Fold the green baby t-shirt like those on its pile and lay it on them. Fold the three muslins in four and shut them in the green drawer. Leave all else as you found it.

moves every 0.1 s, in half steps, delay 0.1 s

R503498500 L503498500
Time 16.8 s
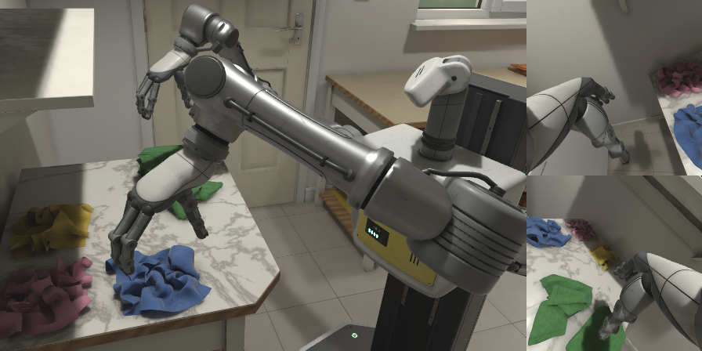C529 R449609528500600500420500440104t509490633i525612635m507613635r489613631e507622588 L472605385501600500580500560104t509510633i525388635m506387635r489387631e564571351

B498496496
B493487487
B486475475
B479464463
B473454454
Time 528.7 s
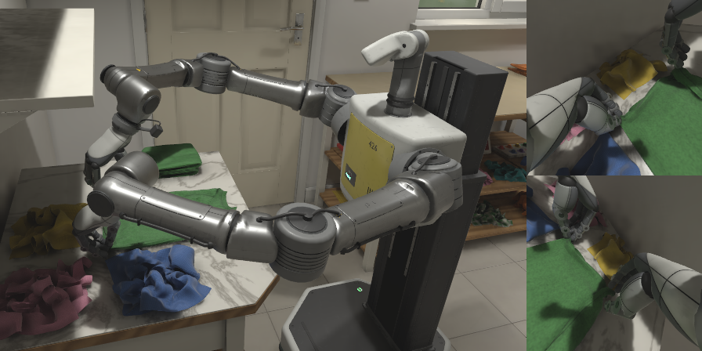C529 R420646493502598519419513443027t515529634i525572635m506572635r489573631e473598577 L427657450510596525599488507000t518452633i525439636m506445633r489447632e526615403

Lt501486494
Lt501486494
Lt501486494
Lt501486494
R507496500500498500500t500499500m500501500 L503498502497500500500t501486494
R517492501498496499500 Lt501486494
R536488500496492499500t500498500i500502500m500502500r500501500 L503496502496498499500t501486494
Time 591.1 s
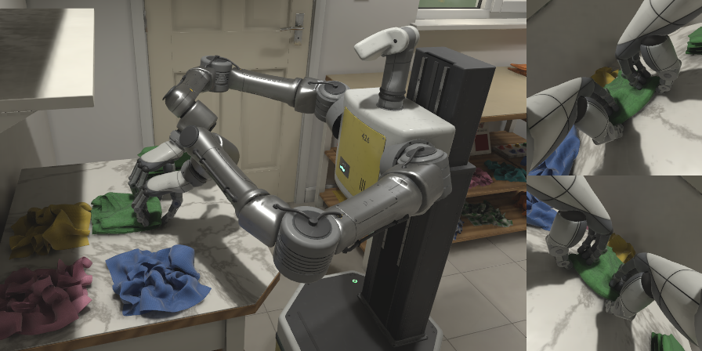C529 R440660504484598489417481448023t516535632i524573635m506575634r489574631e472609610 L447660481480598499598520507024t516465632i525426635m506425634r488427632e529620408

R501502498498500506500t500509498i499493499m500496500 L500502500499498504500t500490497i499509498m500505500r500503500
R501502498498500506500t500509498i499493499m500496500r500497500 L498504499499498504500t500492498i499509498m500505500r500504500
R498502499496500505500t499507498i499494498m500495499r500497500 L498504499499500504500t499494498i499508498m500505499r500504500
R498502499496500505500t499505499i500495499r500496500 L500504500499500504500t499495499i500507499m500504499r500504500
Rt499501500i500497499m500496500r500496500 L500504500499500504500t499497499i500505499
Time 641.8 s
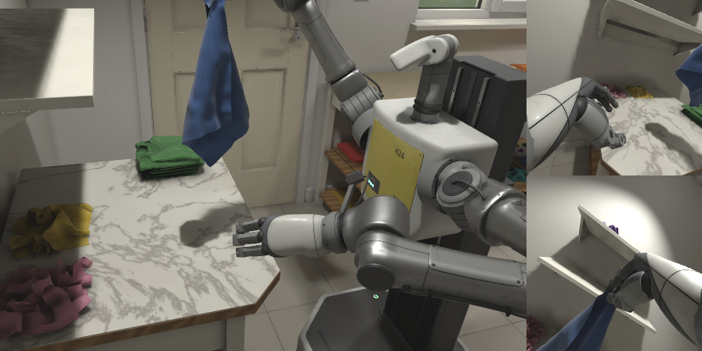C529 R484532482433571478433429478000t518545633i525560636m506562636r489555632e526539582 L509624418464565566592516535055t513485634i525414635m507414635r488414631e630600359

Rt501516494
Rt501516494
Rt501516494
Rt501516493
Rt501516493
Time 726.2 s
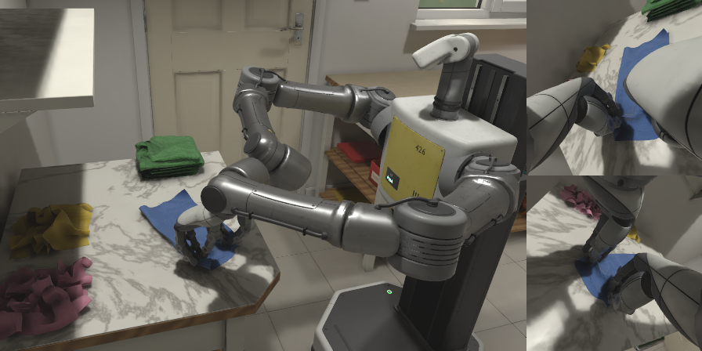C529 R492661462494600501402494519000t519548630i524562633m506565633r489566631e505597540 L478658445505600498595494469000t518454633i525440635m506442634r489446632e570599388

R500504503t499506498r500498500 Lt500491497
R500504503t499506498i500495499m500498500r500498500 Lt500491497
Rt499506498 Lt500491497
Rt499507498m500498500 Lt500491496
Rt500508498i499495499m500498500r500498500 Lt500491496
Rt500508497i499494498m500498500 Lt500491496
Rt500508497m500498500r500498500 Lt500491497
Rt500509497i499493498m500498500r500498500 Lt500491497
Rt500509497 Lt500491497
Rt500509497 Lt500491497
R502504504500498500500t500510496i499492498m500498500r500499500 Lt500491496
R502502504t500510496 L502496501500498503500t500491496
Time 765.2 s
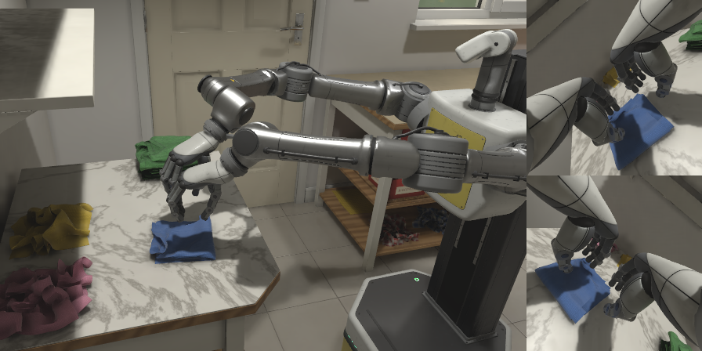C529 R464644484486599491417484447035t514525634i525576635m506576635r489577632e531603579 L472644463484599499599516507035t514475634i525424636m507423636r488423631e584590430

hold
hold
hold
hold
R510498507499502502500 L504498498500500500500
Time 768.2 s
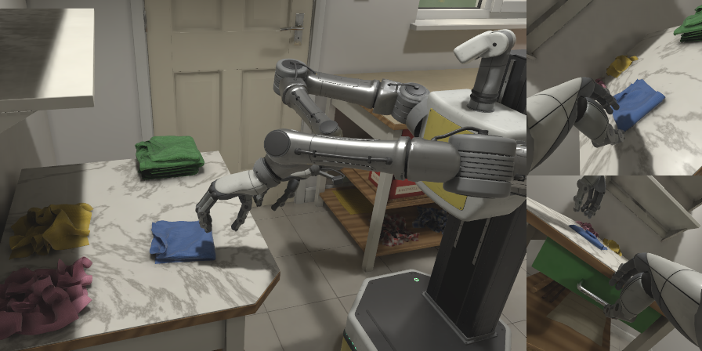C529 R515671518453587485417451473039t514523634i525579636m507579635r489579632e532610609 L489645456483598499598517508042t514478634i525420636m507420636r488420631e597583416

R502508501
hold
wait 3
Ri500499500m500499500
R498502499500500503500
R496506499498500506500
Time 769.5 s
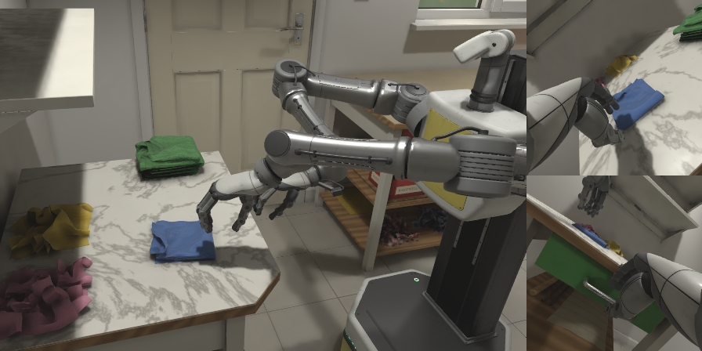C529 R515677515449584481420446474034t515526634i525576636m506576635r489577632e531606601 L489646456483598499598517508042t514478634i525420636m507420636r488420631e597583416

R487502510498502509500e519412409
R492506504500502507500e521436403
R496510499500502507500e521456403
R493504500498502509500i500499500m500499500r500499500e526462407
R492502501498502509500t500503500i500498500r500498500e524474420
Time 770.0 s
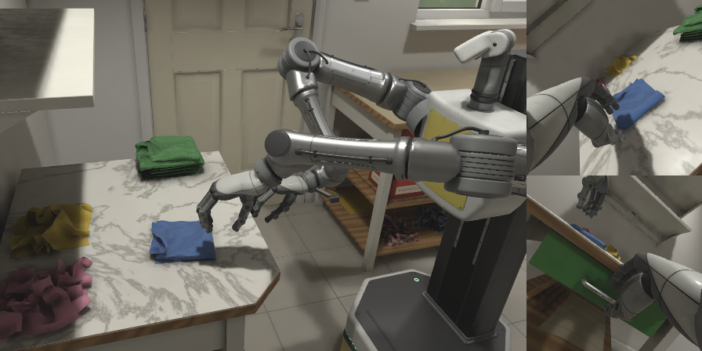C529 R512679516442579480425439475034t514525634i525576635m506576635r489577632e536586577 L489646456483598499598517508042t514478634i525420636m507420636r488420631e597583416

R492504501498502509500t500501500i500499500r500499500e519490436
R493506500498502509500r500499500e513502447
R494508498500500507500e512506451
R494508498500500507500e511508456
R496508499498500509500e510512457
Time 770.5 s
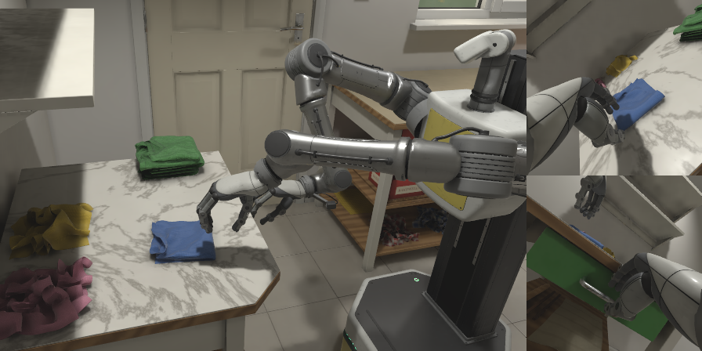C529 R509681515436574479430433477032t515527634i525575635m506575635r489575632e541582561 L489646456483598499598517508042t514478634i525420636m507420636r488420631e597583416

R496508499498502509500e510516457
R494506498497500508500e509514462
R494508498e505514476
R494508501e501512488
R493508500e498512496
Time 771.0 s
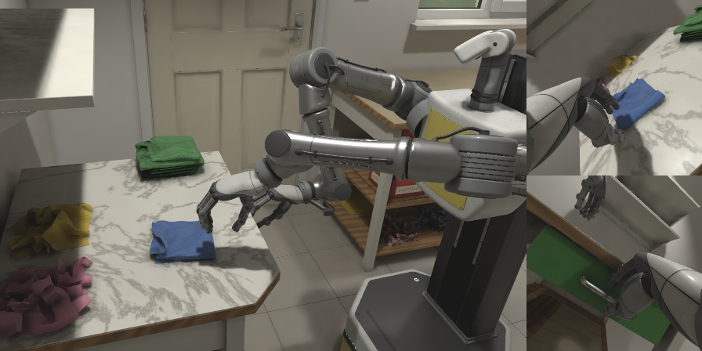C529 R507683515432570477434428478032t515526634i525575636m506575635r489575632e543585551 L489646456483598499598517508042t514478634i525420636m507420636r488420631e597583416

R493506500e498510496
R493506500
R494506498
R494506498
R494506498e503510490
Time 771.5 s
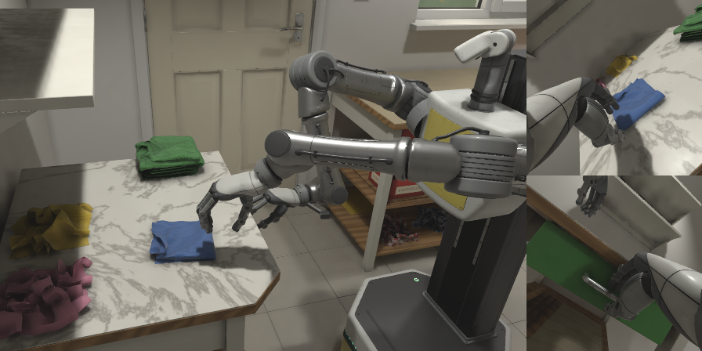C529 R505685514432570477434428478032t515526634i525575636m506575635r489575632e543587550 L489646456483598499598517508042t514478634i525420636m507420636r488420631e597583416

R493506500e503508490
R493506500500500500500m500501500e502508491
R493504500
Rm500502500
R502498501500500500500
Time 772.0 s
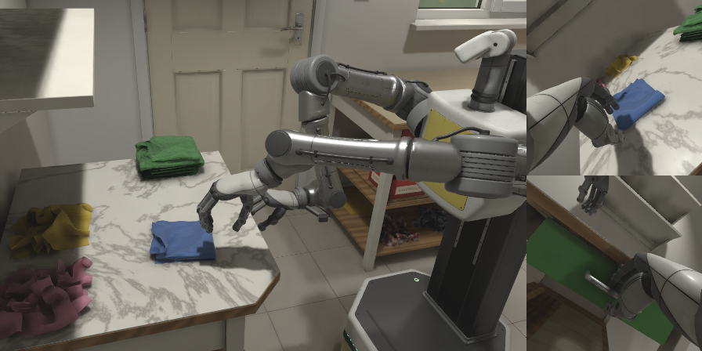C529 R504686514431569477435427478031t515526634i525575636m506573635r489575632e543588548 L489645456483598499598517508042t514478634i525420636m507420636r488420631e597583416

Rm500503501
R499498502m500503501
hold
Rm500503500
hold
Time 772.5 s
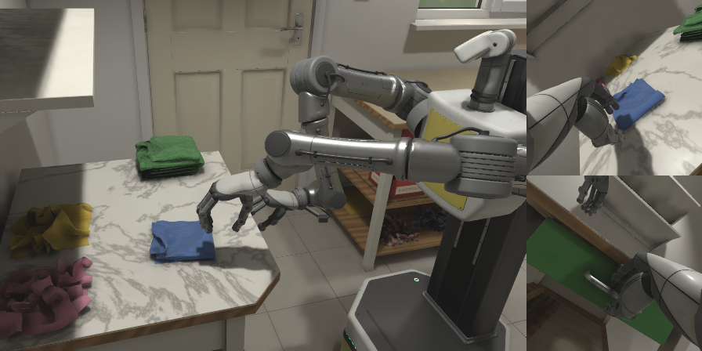C529 R504686514431568477435427478032t515526634i525575636m507574635r489575632e543589548 L489646456483598499598517508042t514478634i525420636m507420636r488420631e597583416

R499496502501500498500t500502500i500498500m500499500r500497500
Rt500503500r500496500
R499498502t501510498i499494499m500498500r500494500
R500500500500500497500t502520494i499489497m500495498
R499502502t502520494i499489497m500494498r500496500
R497502500t502522492i499488496m500492498r500497500
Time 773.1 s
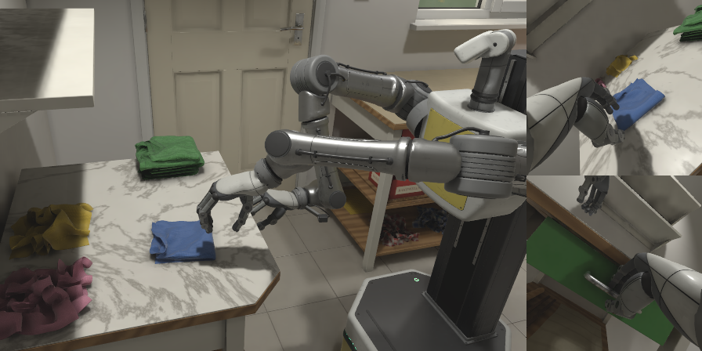C529 R504686514431569477435428478017t516536632i524568634m506571635r489570632e544588548 L489646456483598499598517508042t514478634i525420636m507420636r488420631e597583416

R496500499t501520492i499490496m500494498
R497496500t501518492
Rt501519492i499490497m500496499r500497500
R502492501t501519492r500497500
Rt501520491m500496499r500496500
Rt501522490i499490497m500496499r500496500
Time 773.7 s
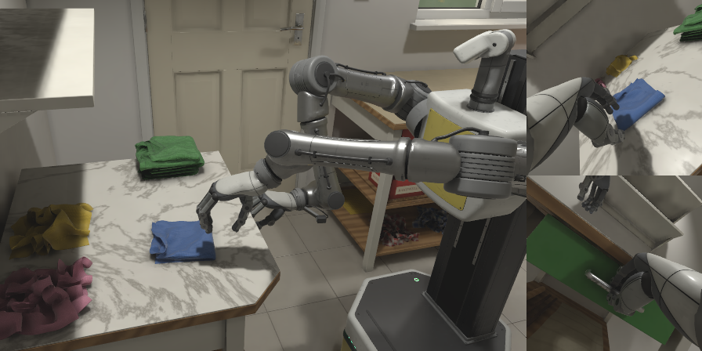C529 R503687513432570477434428478000t518544631i524560633m507561632r489564632e543589548 L489646456483598499598517508042t514478634i525420636m507420636r488420631e597583416

Rt501523490
Rt502523490
Rt502524489i498490496m499496499r500498500
Rt502524489i498489496m499495499
Rt502524489r500498499
Rt502524489i498488495r500494497
R505492504t502524489m500496498
R509492504t502524489r500495498
R516492505t502524489
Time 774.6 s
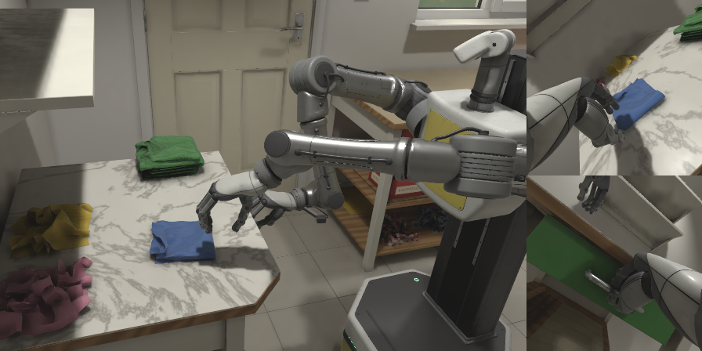C529 R503687513432569477434428478000t518544632i524558633m506558633r489560631e543589548 L489646456483598499598517508042t514478634i525420636m507420636r488420631e597583416

R526492509t502524489
R534492511t502523489
R537492514t502523489
R537492514t502523489
R537492514t502523489
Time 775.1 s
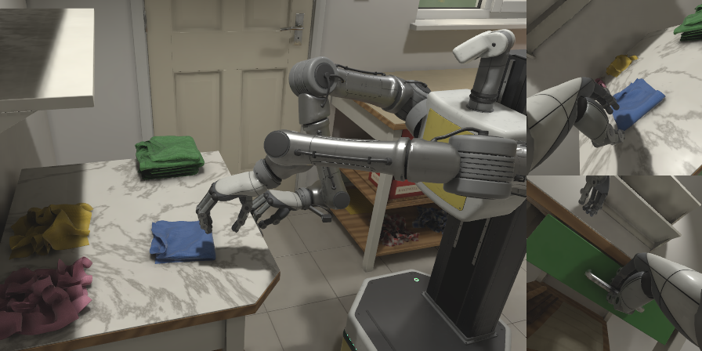C529 R508687515432569477434428478000t518545632i524559634m506559633r489560632e544589547 L489646456483598499598517508042t514478634i525420636m507420636r488420631e598583416

R537492514t502523489
R537492514t502525489i498486495m500494498
R537492514t502525489
R537492514t502524488i498486494
R537492514t502525488
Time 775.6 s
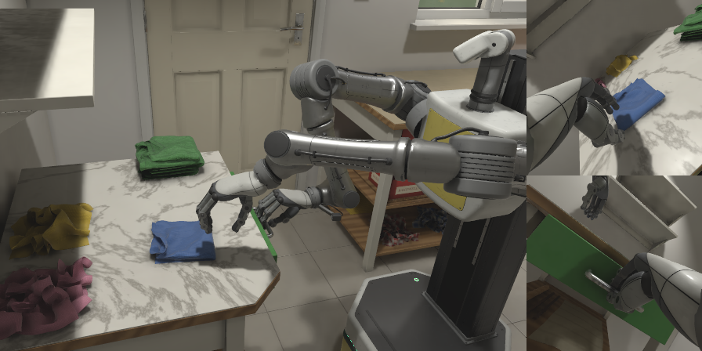C529 R515687517432569477434428478000t518545632i524560635m506559634r489561632e544590545 L489646456483598499598517508042t514478634i525420636m507420636r488420631e598583416

R537492514t502525488
R539492515t502524488
R539492515t502524488
R537492514t502524488
R536492515t502525488
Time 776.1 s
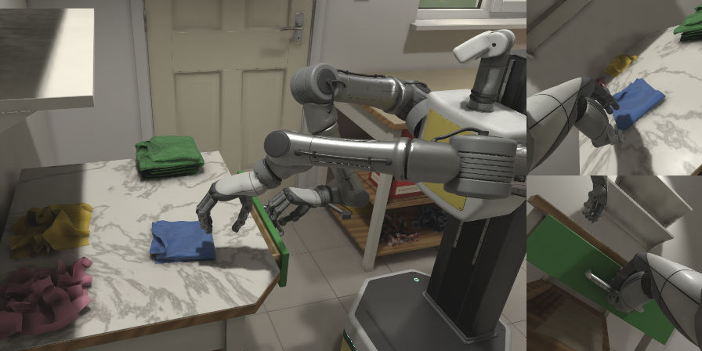C529 R522687519432569477434428478000t518545632i523559634m506559634r489561632e545592544 L489646456483598499598517508042t514478634i525420636m507420636r488420631e598583416

R536492515t502525488
R539492515t502525488
R539492515t502525488
R536492515t502525488
R535492514t502524488
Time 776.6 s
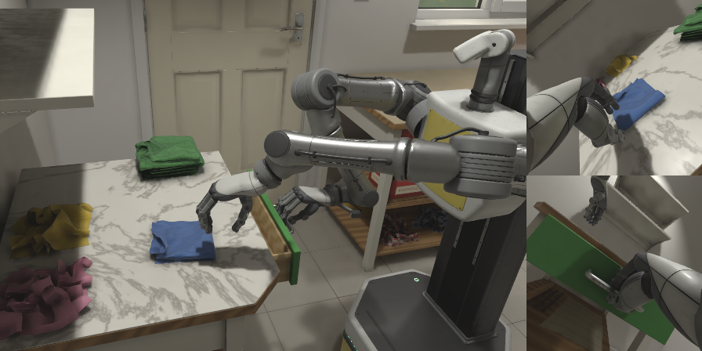C529 R529687522432569477434428478000t518545632i523559634m506559634r489561632e545595541 L489646456483598499598517508042t514478634i525420636m507420636r488420631e598583416

R530492513t502525488
R524492511t502525488
R518494509t502525488
R509496504t502524488
R505496504t502524488
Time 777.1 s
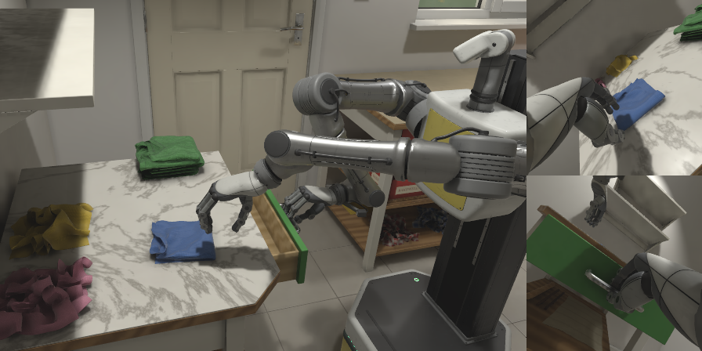C529 R533688523432569477434428478000t518546632i523560634m506559634r489561632e546597539 L489646456483598499598517508042t514478634i525420636m507420636r488420631e598583416

Rt502524488
Rt502524488
Rt502524488
Rt502524488
Rt502524488
Rt502524488
Rt502524488e515494481
Rt502524488 B499500500
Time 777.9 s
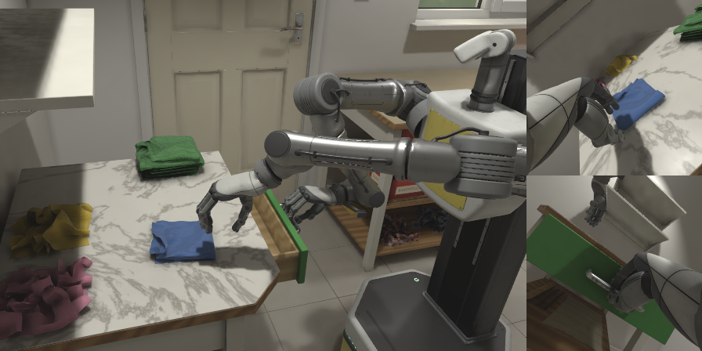C529 R533688523432569477434428478000t518546632i523559634m506558634r489560632e547597537 L489646456483598499598517508042t514478634i525420636m507420636r488420631e597583416

Rt502523488 B497500500
Rt502523488 B495500500
Rt502524488i499484493m500494497 B493500500
Rt502524489 B492500500
Rt502524489 B490500500
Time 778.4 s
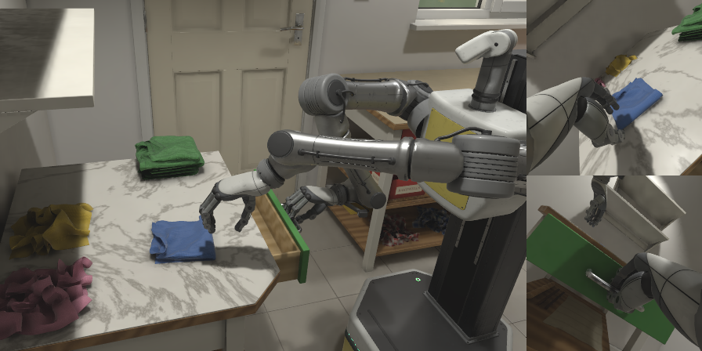C529 R534688523432569477434428478000t518547632i525559634m507558634r489561632e550596536 L491646457483598499598517508042t514478634i525420636m507420636r488420631e599583416

Rt502524488 B488500500
Rt502524488 B487500500
Rt503524488 B486501500
R509494504t503524488 B485501500
Rt503524488 B484500500
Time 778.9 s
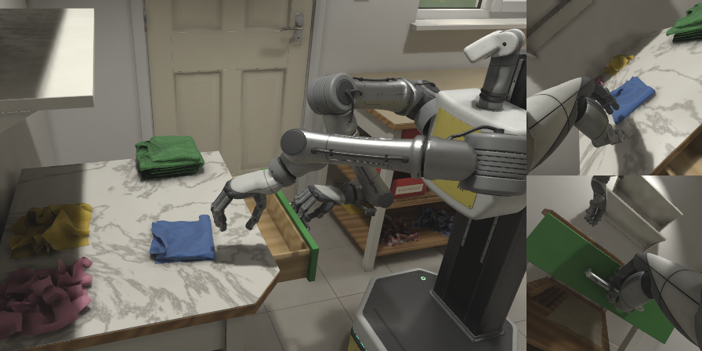C529 R540688525432569477434428478000t518547632i527559634m507558634r489561632e555597538 L497646459483598499598517508042t514478634i525420636m507420636r488420631e605583418

Rt503524488 B483500500
Rt503524488i494484493 B483500500
Rt503524488 B483500500
Rt503524488 B483500500
Rt503524488i499483493 B483500500
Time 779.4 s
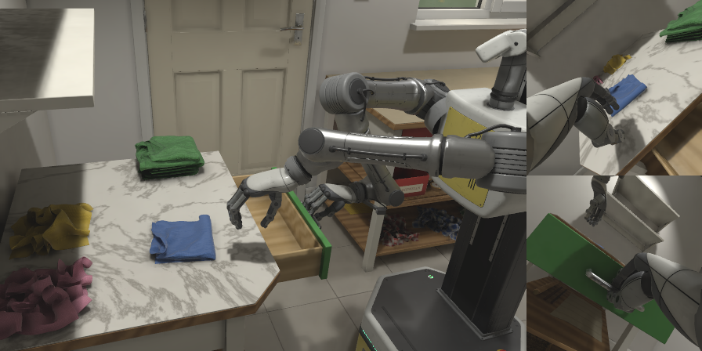C529 R549688528432569477434428478000t518547632i522559634m507558634r489561632e564597541 L506646461483598499598517508042t514478634i525420636m507420636r488420631e613583421

Rt503524488m499494497 B484500500
Rt503524488 B485500500
Rt503524488 B485501500
Rt503524488 B486501500
Rt503524488 B488500500
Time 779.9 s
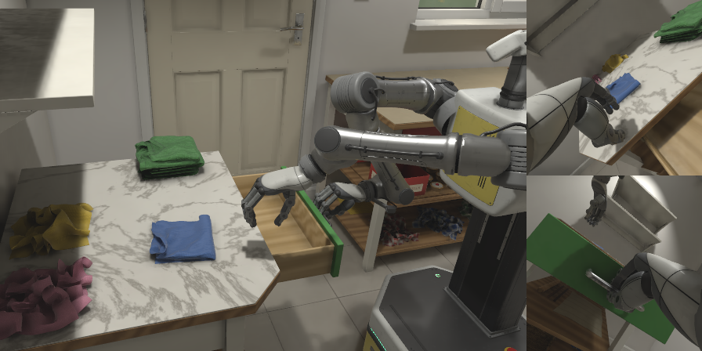C529 R557688530432569477434428478000t518547632i523559635m506558634r489561632e573596543 L514646464483598499598517508042t514478634i525420636m507420636r488420631e622583424

Rt503524488 B489500500
Rt503524488 B491500500
Rt503524488i499482492 B492500500
Rt503524488 B494500500
Rt503524488
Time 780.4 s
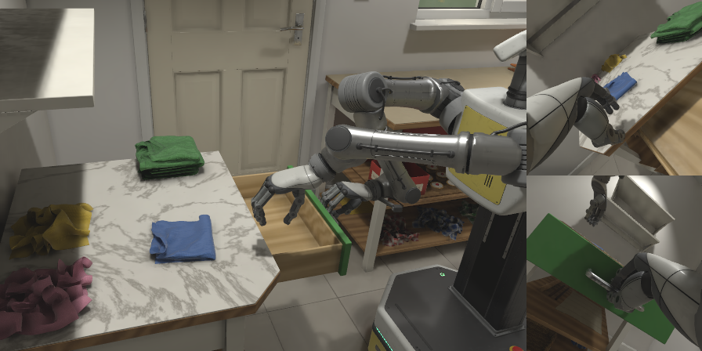C529 R561688532432569477434428478000t518547632i527559635m506557634r489560632e577597545 L518646465483598499598517508042t514478634i525420636m507420636r488420631e626583425

Rt503525489 B498500500
Rt503525488i492483491
Rt503525488i492482491m500496498
Rt504525488
Rt504525488i498482492m500495498
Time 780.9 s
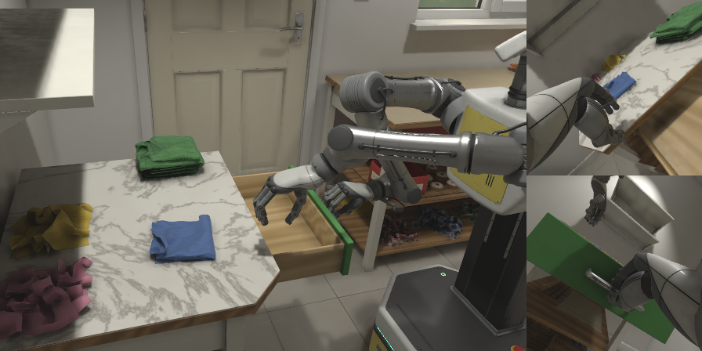C529 R562688532432570477434428478000t518547632i520558634m506556633r489560631e578597545 L519646465483598499598517508042t514478634i525420636m507420636r488420631e627583425

Rt504525488i501483493
Rt503525488
Rt504525488i493481491
Rt504525487i497481491
Rt504526487
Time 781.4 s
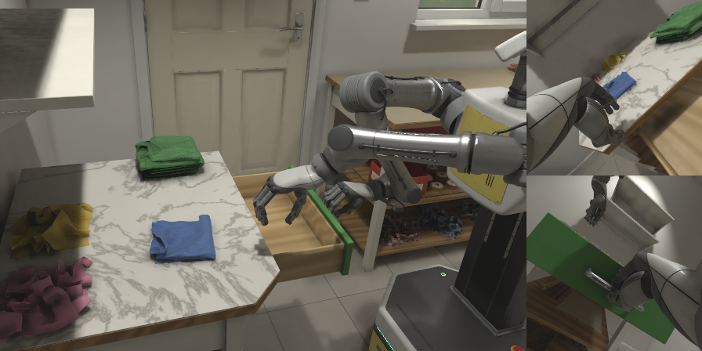C529 R562688532432570477434428478000t518547632i525558635m506556634r489560631e578597545 L519646465483598499598517508042t514478634i525420636m507420636r488420631e627583425

Rt504526487i495481491 L503496502
R503498502t504526487i492480490
hold
R503496502t503517493i498487495m500497499r500498499
Rt501504499i500498499m500499500r500501500
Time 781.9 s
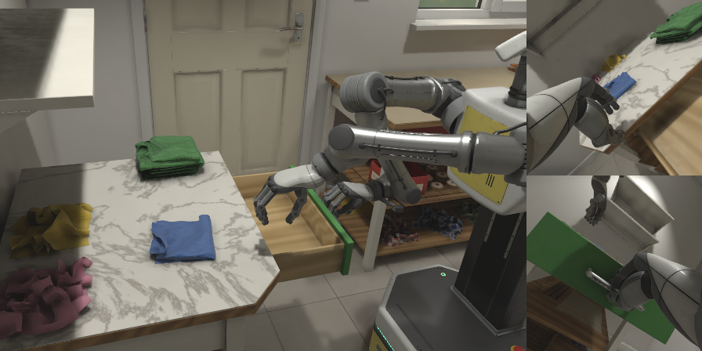C529 R562688532432569477434428478000t518547633i525557635m507555634r489558631e578597545 L519646466483598499598517508042t514478634i525420636m507420636r488420631e627583425

Rt500499500i500501500m500501500
Ri500501500m500502500r500502500
Rt500500499i500501500m500502500
Rr500501500
Rt500499500i500502500m500502500r500502500
Rt500497500i500503500m500503500r500504500
Ri500503500r500503500
Ri500501500
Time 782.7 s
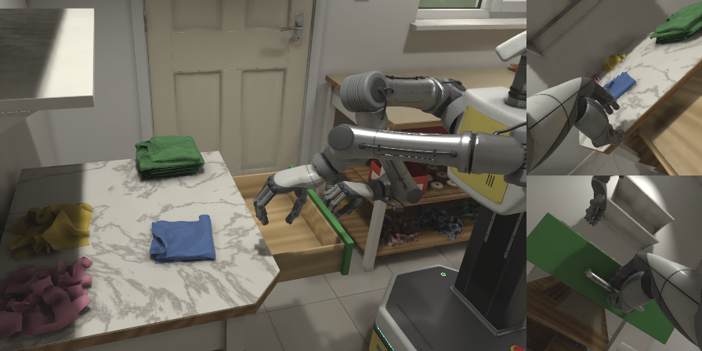C529 R562688532432569477434428478001t517543633i526562635m507559634r489564631e578597545 L519646465483598499598517508042t514478634i525420636m507420636r488420631e627583425

Rt499497501i500502500m500504501r500501500
Rt499494501i499504500m500506501r500503500
Rt499493501
Rt499495501
Rt499496500i500502500m500502500r500502500
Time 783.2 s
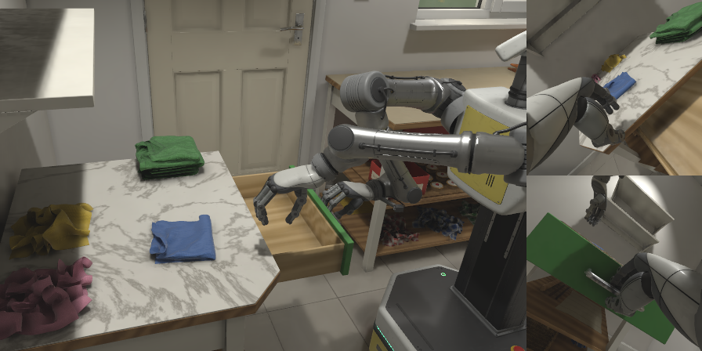C529 R562688532432570477434428478013t516536634i525566635m507566635r489567631e578597545 L519646465483598499598517508042t514478634i525420636m507420636r488420631e627583425

Rt499496500i500503500m500504500r500503500
hold
hold
Rt499497500i500503500m500503500r500503500
Rr500503500
Rt499497500i500503500m500503500r500503500
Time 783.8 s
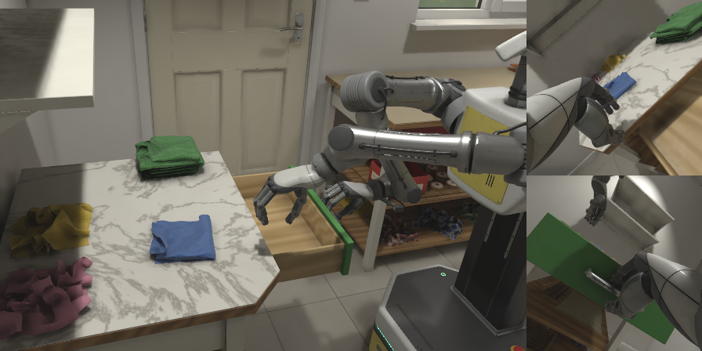C529 R562688532432570477434428478024t515531634i525571635m507571635r489571631e578597545 L519646465483598499598517508042t514478634i525420636m507420636r488420631e627583425

R505496504t499497500i500503500m500503500r500503500
R509492504500500497500t499497500
R518484506502500494500
R523474510503500492500t499497500i500503500m500503500r500503500
R518466509503498490500
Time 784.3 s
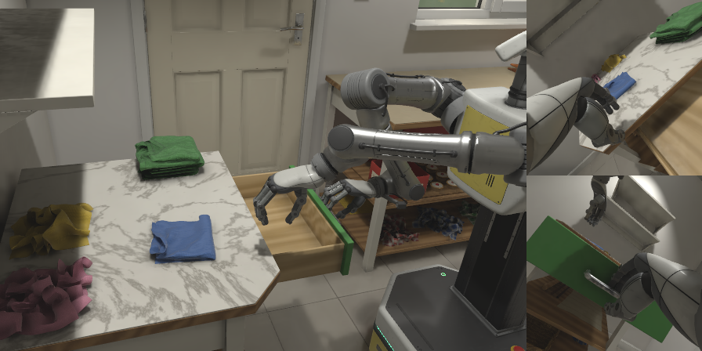C529 R564686533434572478432430477031t515527634i525574635m507574635r489575631e578595545 L519646465483598499598517508042t514478634i525420636m507420636r488420631e627583425

R511460506505496486500t500497500i500503500m500503500r500503500
R504448505505496484500t499497500i500503500m500503500r500503500e535392514
R500438507506494482500e547376524
R497432508507494480500t499495500i500505500m500504500r500504500e548368549
R498434506507494480500t500497500i500502500m500502500r500502500e562370550
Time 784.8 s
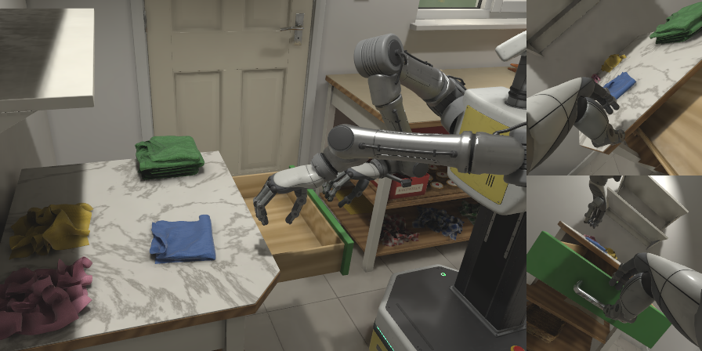C529 R566672535446582480424443471041t514522634i525580635m507580635r489580631e587567552 L519645465483598499598517508042t514478634i525420636m507420636r488420631e627583425

R496440505507494480500t499495500i500505500m500505500r500505500e599376515
R495444504509494482500t500498500i500502500m500502500r500502500e602390515
R487446500510494480500t499495500i500505500m500505500r500505500e570406556
R477452500510494480500t500498500i500502500m500502500r500502500e535422595
R467456497510494480500t499495500i500505500m500505500r500505500e524440604
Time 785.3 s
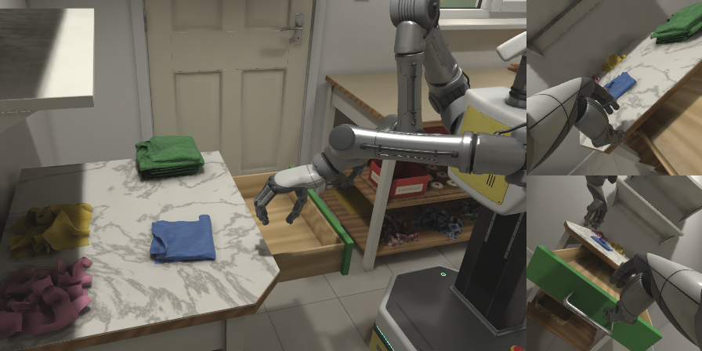C529 R564659535462591484417459463053t513516634i525585635m507585635r489586631e606540565 L519645465483598499598517508042t514478634i525420636m507420636r488420631e627583425

R460456492510494480500t500499500i500501500m500501500r500502500e522456593
R454456488509492482500t499496500i500504500m500504500r500504500e519468577
R448460485509492482500t500499500i500501500m500501500r500501500e514480554
R444464485509494482500t499495500i500505500m500505500r500504500e501492538
R442468483509494482500t500499500i500501500m500501500r500501500e475506552
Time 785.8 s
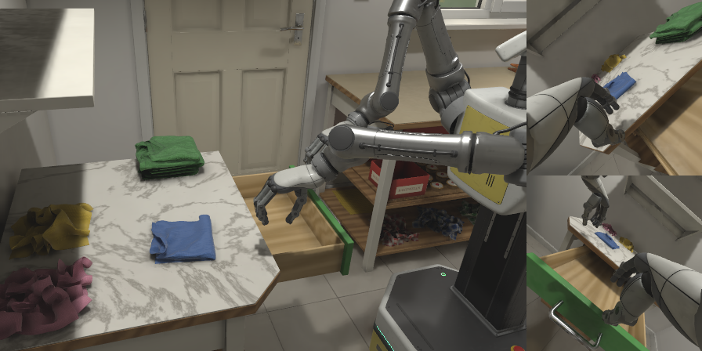C529 R553650532477597490414475455059t512513634i525589635m507589635r489589631e610532581 L519645466483598499598517508042t514478634i525420636m507420636r488420631e627583425

R445472483508494483500t499496500i500504500m500504500r500504500e448524571
R445476483505494486500t500499500i500501500m500501500r500501500e437536575
R457480487503494490500t499496500i500504500m500504500r500504500e446536557
R473488492502496491500t499494500i500506500m500506500r500506500e460530540
R491494496t499494500i500506500m500506500r500506500e474520521
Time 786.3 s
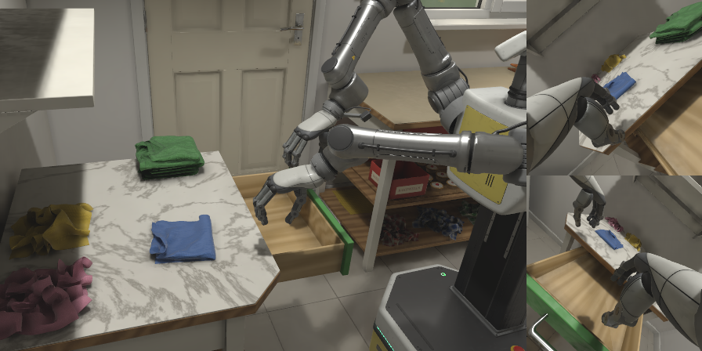C529 R540644528490599495414489450071t512508634i525595635m507595635r489595631e600538598 L519646466483598499598517508042t514478634i525420636m507420636r488420631e627583425

Rr500504500
hold
R503502502t500499500
hold
B505500500
B516500500
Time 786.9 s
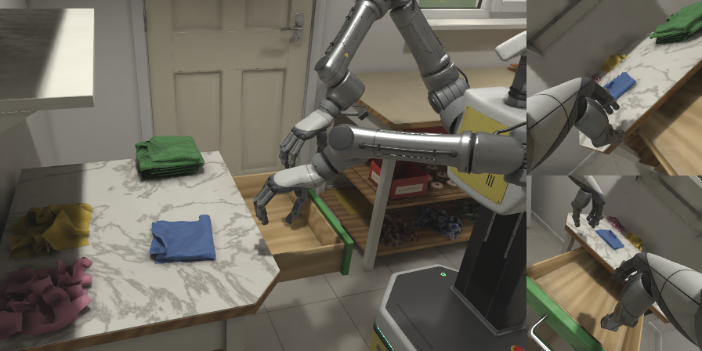C529 R539644528491599494414490450078t511503634i525598635m507598635r488599631e599538599 L519645466483598499598517508042t514478634i525420636m507420636r488420631e627583425

B528500500
B538500500
B545500501
B548500501
B547500500
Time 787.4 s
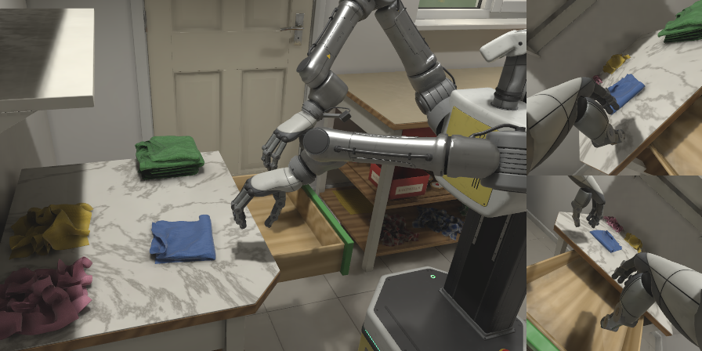C529 R525644523491599495414490450079t511503634i525598635m507598635r488599631e584539594 L505646461483599499598517508042t514478634i525420636m507420636r488420631e613583421

B542500500
B535500500
B525500500
B513500500
hold
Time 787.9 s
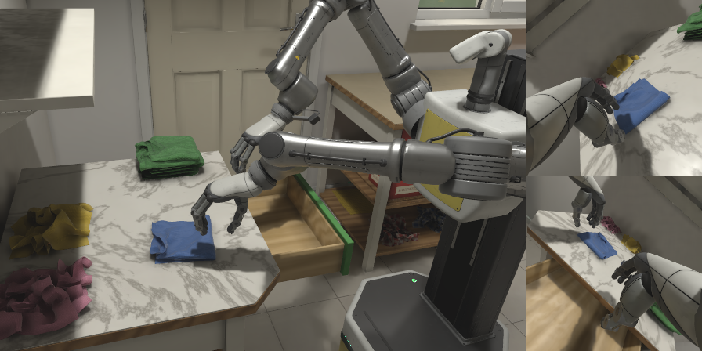C529 R506644517491599495414490450079t511503634i525598635m507598635r488599631e566538588 L485646454483599499598517508042t514478634i525420636m507420636r488420631e594583414

hold
hold
hold
hold
hold
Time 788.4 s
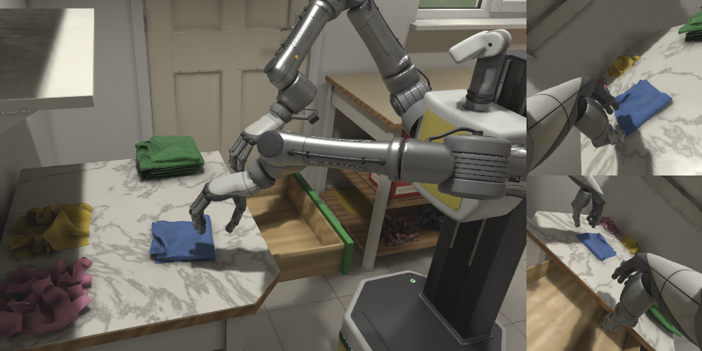C529 R506644516491599494414489450079t511503634i525598635m507598635r488599631e565538588 L485645454483598499598517508042t514478634i525420636m507420636r488420631e593583414

hold
R496498495
R488500486t500499500i500501500m500501500r500501500e471524505 L500498500t500501500i500499500m500499500r500499500
R475500471501500498500e450542512 L497500498500502497500t500503500i500497500m500497500r500497500
R460500460501502498500i500502500m500502500r500501500e439556511 L497500498501502496500t500501500i500499500m500499500r500499500
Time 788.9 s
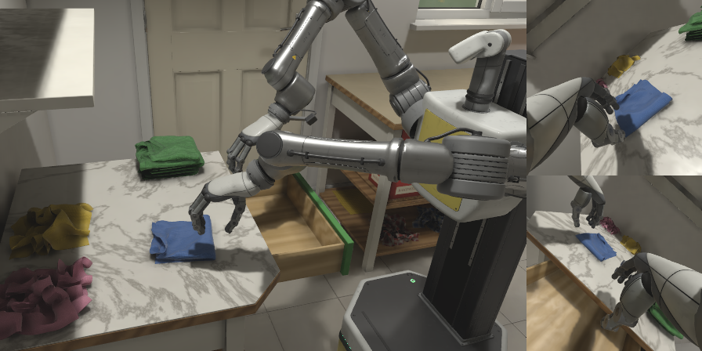C529 R504644514491599495414490450079t511503634i525599635m507599635r488599631e560542589 L485645454483598499598517508043t514478634i525420636m507420636r488419631e593583414

R452500451500502497500r500501500e433566502 L498500496499502494500t499504500i500496500m500496500r500496500
R449500445500502497500t500499500r500501500e436570491 L498498496499504494500t500501500i500499500m500499500r500499500
R450498447501502498500r500501500e445562476 L498496496501504496500t499504500i500496500m500496500r500496500
R453500446501502498500t500499500i500501500m500501500r500502500e459552461 L498498496502504494500t500501500i500499500m500499500r500499500
R456498449t500499500e467544454 L498498496500502493500t499504500i500496500m500496500r500496500
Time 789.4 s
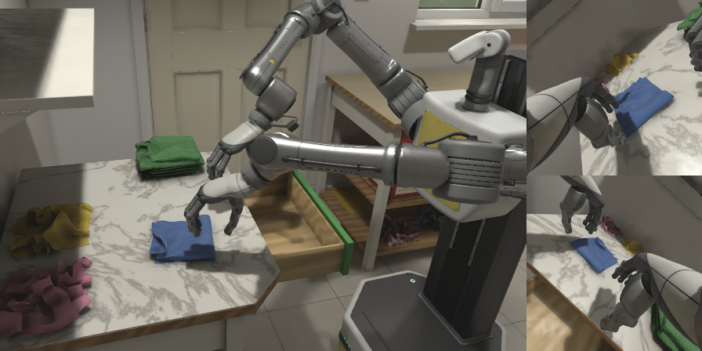C529 R492644503494600497413493451082t511502634i525600635m507600635r488600631e548555588 L484646453487599499599513505049t513482634i525417636m507416636r488416631e592585414

R458500453501502498500t500499500i500501500m499502500e471542455 L498500496499502494500t500501500i500499500m500500499r500499500
R462500458t500499500e473542457 L497498498499504494500t499504500i500496500m500496500r500496500
R468502460500502497500t500498500i500501500r500501500e477542457 L497500498499504494500t500501500i500499500m500499500r500499500
R470502464m500501500 L498498499501502496500t499504500i500496500m500496500r500496500
R473502467501502498500i500502500r500501500 L498498499501502496500t500501500i500499500m500499500r500499500
